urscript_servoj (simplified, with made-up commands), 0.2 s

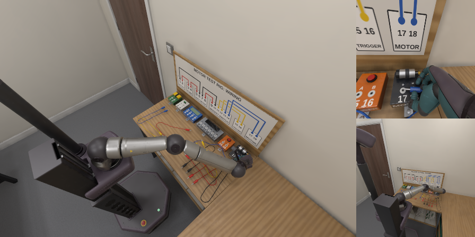R joints 35 93 -38 28 -85 -53 133, 693 -396 854, 21 45 -87, 91 -42 0, 10, tips 18 29 106, 18 64 107, 6 43 74, -10 40 66, -22 39 60. Torso joints 778. Base. Camera 174 -523 1862, 33 50 -80, 78 -62 -7
servoj([0.6035, 1.6281, -0.6659, 0.4822, -1.4824, -0.9281, 2.3294])
rq_move(229)
set_thumb([0.018, 0.029, 0.106])
set_index([0.018, 0.064, 0.107])
set_middle([0.006, 0.043, 0.074])
set_ring([-0.010, 0.040, 0.066])
set_little([-0.022, 0.039, 0.060])
set_torso([0.778])
set_base([0.000, 0.000, 0.0000])

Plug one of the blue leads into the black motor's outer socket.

servoj([0.6405, 1.6667, -0.6848, 0.3827, -1.5096, -0.9753, 2.3438])
set_index([0.018, 0.065, 0.107])
set_middle([0.006, 0.043, 0.073])
set_little([-0.021, 0.039, 0.060])
set_base([0.000, 0.000, -0.0001])
